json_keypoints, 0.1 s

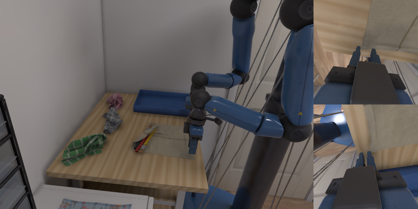R 255 -100 47, 1 0 -100, 100 -9 1, 12. L 295 136 51, 0 0 -100, -10 -100 0, 32. Base. Camera 480 828 583, -3 -90 -44, -100 0 6
{"right": {"points": [253.9, -100.1, 167.4, 238.9, -98.3, 47.3, 270.5, -101.3, 47.5]}, "left": {"points": [295.6, 136.1, 170.7, 292.8, 110.0, 50.7, 297.9, 162.1, 50.7]}, "base": [0.0, 0.0, 0.000]}

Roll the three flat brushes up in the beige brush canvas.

{"right": {"points": [259.3, -99.4, 173.1, 242.9, -97.3, 53.0, 277.3, -100.9, 53.2]}, "left": {"points": [300.5, 134.8, 176.5, 297.0, 110.3, 56.5, 303.5, 159.2, 56.4]}, "base": [-0.1, 0.0, 0.000]}
